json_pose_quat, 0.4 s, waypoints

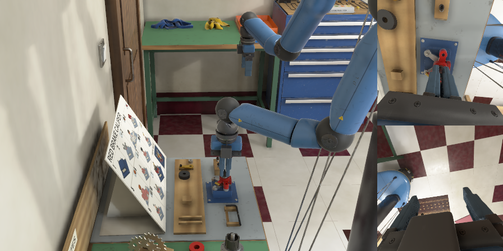R 242 -703 175, 0 0 -100, 0 -100 0, 94. L 409 -14 85, 1 0 -100, -100 9 -1, 9. Base. Camera 556 1164 881, -2 -88 -47, -100 3 -1
{"right": {"position": [0.242, -0.703, 0.175], "rotation": [0.000, 1.000, 0.000, -0.001], "gripper": 0.094}, "left": {"position": [0.409, -0.014, 0.085], "rotation": [0.004, -0.674, 0.739, -0.005], "gripper": 0.009}, "base": [0.000, 0.000, 0.000]}

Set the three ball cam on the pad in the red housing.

{"left": {"position": [0.409, -0.015, 0.079], "rotation": [0.004, -0.674, 0.738, -0.004], "gripper": 0.000}}
